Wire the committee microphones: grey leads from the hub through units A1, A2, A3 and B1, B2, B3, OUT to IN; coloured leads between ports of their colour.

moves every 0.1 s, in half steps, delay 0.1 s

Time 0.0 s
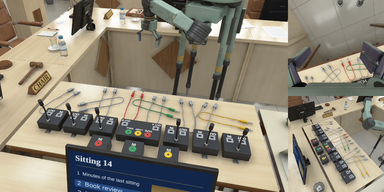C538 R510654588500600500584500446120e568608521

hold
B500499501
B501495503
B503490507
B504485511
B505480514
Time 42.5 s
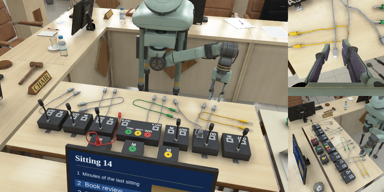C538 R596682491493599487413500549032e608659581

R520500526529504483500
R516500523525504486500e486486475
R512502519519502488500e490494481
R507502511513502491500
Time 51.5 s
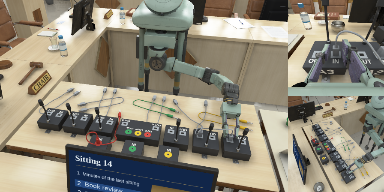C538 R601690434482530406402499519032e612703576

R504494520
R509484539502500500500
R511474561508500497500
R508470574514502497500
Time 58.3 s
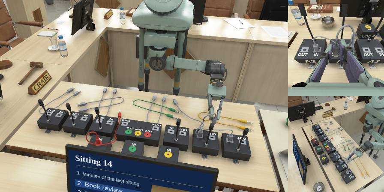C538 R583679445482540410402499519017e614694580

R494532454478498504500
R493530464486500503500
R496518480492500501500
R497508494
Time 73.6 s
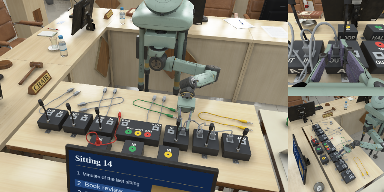C538 R549690444482532407402500519025e611696571

R500502504
R504494520
R507482538502500498500e513480531
R509472557506504497500
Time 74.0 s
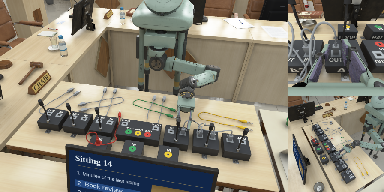C538 R550689447482532407402500519032e613694575

R510470567512508497500
R505478558516518497500
R497490538518528494500
R494496525520532494500
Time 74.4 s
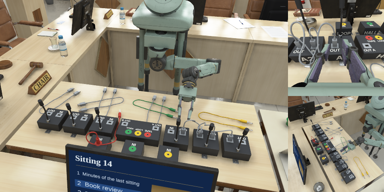C538 R551684459475540412404501528032e615685585

R494496521520534494500
R494498521519534492500
R494498521517532490500
R492498521517532488500
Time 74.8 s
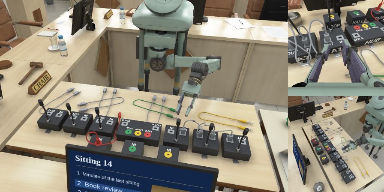C538 R550684465456555429415501553032e615684583

R492498521517534488496
R492498521515534489500
R494498523515532487500
R496498522515532485500
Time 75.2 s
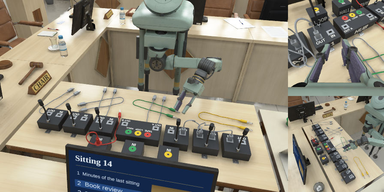C538 R548683469447565446429500570028e612682576

R496498520513532485500
R496500520511532483500
R494500521511532483500
R494500523511532483500
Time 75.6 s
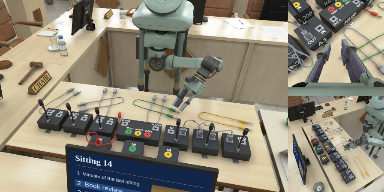C538 R547683473445576466448501585028e609678569

R496500522510532481500
R496500520508532481500
R494500521506532481500
R496500520506532479500
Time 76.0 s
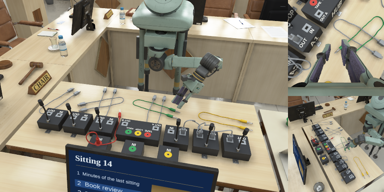C538 R546683479450586486473500596028e604673562

R496500520504532480500
R496500520504532480500
R496500520502532480500e482472483
R496500520500532480500e486456499
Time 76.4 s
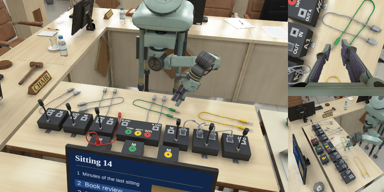C538 R545683483462592499497500600028e600667558

R496502520500532480500e486456505
R498502520498532480500e486470497
R496502520498534480500e487482493
R496500520496532480500
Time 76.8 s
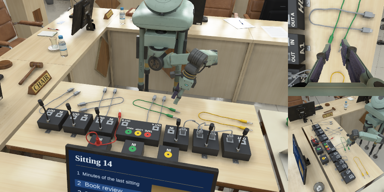C538 R544683488477597505521500598028e597660557

R498500518494532480500
R498500518495530484500
R497500516495526486500
R497500512495520488500
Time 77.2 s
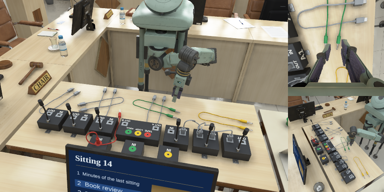C538 R544683491489599505540500592028e596658557

R499500508497514490500
R498500504498508496500
hold
R500500500500500500500
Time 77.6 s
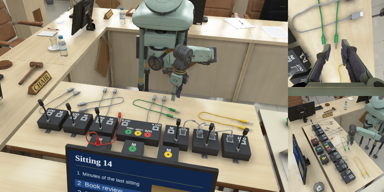C538 R543683493495600503549500587028e596657558

hold
R500504500
R494516505497500494500
R491532507495500488500
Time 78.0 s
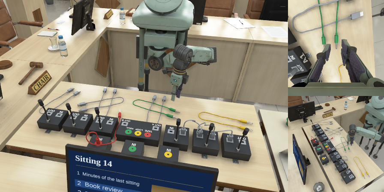C538 R543684493495600503549500587028e596657558

R487548509491500485500
R485562511491500485500
R489566509493500487500
R492562505495500490500
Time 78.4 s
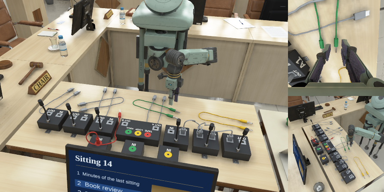C538 R540695495506600497549499587028e598659558

R498550502495500494500
R500534502498500496472
R500518500
R500508500
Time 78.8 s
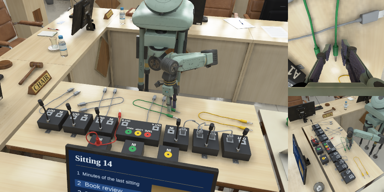C538 R540704495511599495549499587025e599662558

R500504498
hold
hold
R500488500503496506500
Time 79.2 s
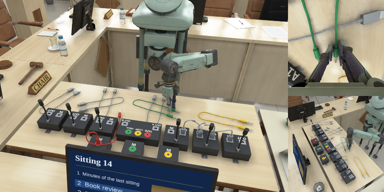C538 R540705495511599495549499587014e599662558

R500472500505492512500
R500452500508488519500
R502440500510484523500
R514444499512480523500
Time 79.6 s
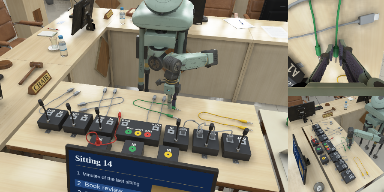C538 R540697495501600499543500591014e599661559

R528452498510474525500
R544468496508472523500
R556482497506470522500
R558492495504468520500
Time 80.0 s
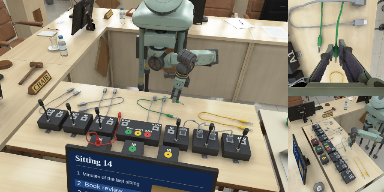C538 R547688495482598505524500597013e603663564

R551496492502468520500
R537496489502468520500
R519494484502470518500e512508521
R500494480500468518500
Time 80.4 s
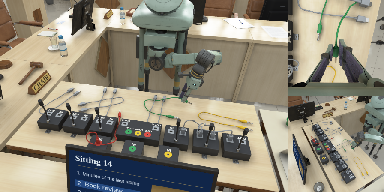C538 R557687492466594500498500600013e607667569

R488492479498468518500
R478492478496468518500
R470492475496468520500
R460492473494468521500
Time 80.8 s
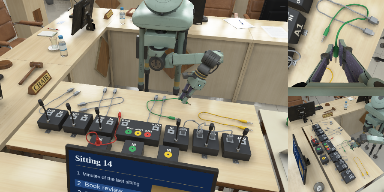C538 R553686488456589490477500597013e608669572

R455490472492468519500
R451490472492470519500
R447490470490468519500
R443490471489468517500
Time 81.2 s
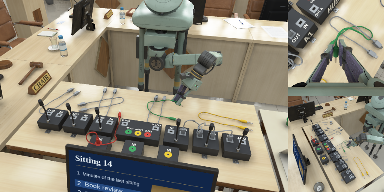C538 R543684482448581474455500589013e610671573

R441490471487468517500
R439490469487468517500
R439490469487470515500
R439490469485468513500
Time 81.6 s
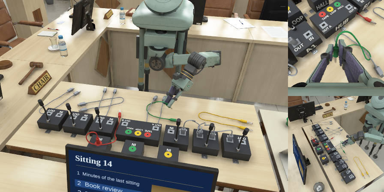C538 R531681475447572455435500576013e609669574

R437490467483468514500
R437490467483468514500
R439490469483468512500e478464482
R439490469483468512500e479486464
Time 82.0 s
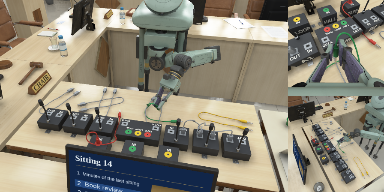C538 R516679467456559433417500556013e605660572

R441490469481470510500e475506444
R439490469481468508500e468508433
R439490469481466508500e457512419
R439488469481466508500e448516412
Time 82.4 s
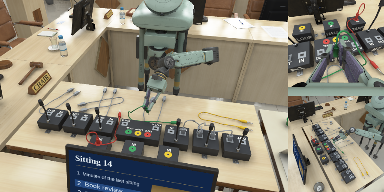C538 R505677462467548419407501538013e598661558

R441490469478468506500e436506415
R445492467478470504500
R449496464478470502500
R456510458478476502500
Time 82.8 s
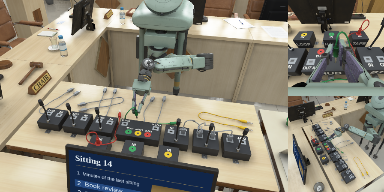C538 R492675455485534407401500516013e583661541

R466524455478482502500
R482530457480490502500
R493528468486498501500
R500518482492500501500e497510494
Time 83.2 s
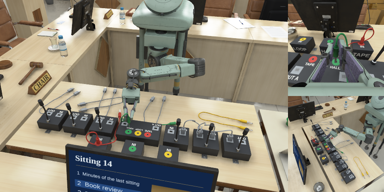C538 R486681445495519402400500505013e575666533

hold
R500500500
hold
hold
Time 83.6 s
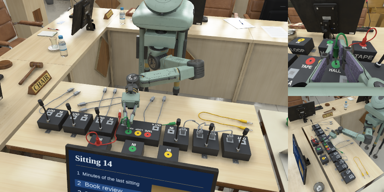C538 R486682444495518402400500505013e575666533

R500504500500500502500
R500506502501500506500
R500510502
R500510500
R500512500
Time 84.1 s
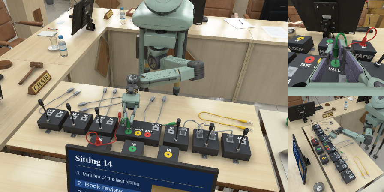C538 R486683444495518402400498505013e575668532

R500512500
R500512500
R500510500
R500512500
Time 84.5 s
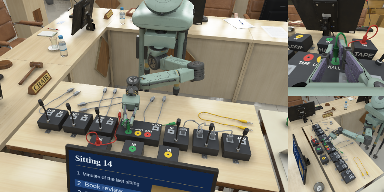C538 R486686444495518402400497505013e575669532

R500514500
R502516500
R502516500
R502514500
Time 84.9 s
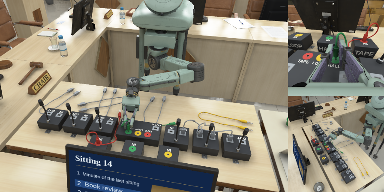C538 R486688445495517402400497505013e575671531

R500518500
R500520498504500500500
R502524498
R502526498506500499500
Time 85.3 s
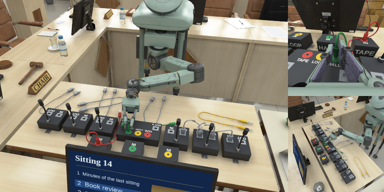C538 R486689445495517402400497505013e576672531

R502524498
R500524498508500497500
R502526498
R502526498508500499500
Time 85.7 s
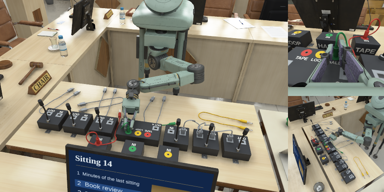C538 R486691445495518402400497505013e576673531

R502532498510500499500
R502536496
R502540496512500499500
R500504496500500500500
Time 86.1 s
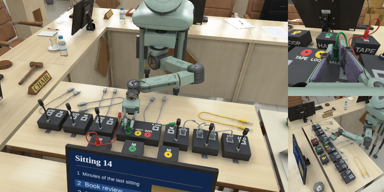C538 R486691445494518402400497506014e576674531

hold
hold
R500504496
hold
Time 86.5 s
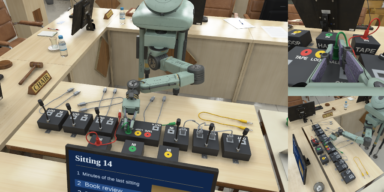C538 R486691445494517402400497505013e576674531

hold
R500506496
hold
R500508496
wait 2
R500500496502500500500
R500494496502500500516
hold
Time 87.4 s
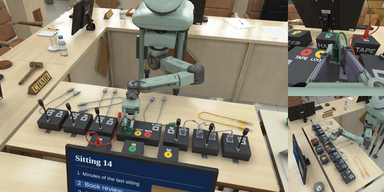C538 R486691445494518402400497505014e576674531

hold
hold
R500500504
R502496522502500500500
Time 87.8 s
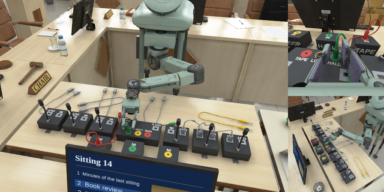C538 R486690444494518402400497505030e576673531

R502488542504500500500e513480513
R504478564508500499500e514468519
R505470578512500499500e514462523
R507460580522500498500e514456527
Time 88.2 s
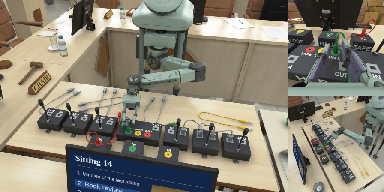C538 R487687455494522403400497506030e579668535

R509454576530504497500e519454532
R517464561534512497500
R526476546534518497500
R535488529532524495500
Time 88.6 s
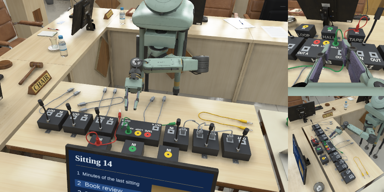C538 R490678471488545411401497513030e586661543

R538494519528528494500
R541498514528530494500
R541500512526528494500
R541500512523530492500
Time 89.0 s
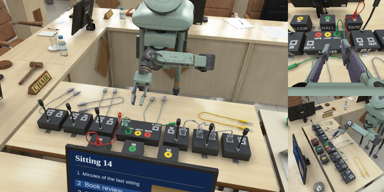C538 R498678474475560424405498530030e596666551

R541500512523530490500
R541502508523530488500
R541502506521530488500
R541502504521528486500
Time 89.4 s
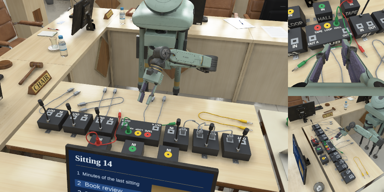C538 R506678476465574443414498550030e599670554

R542504502521528484500
R540504499519530482500
R540504495519530482500
R540506493519528482500
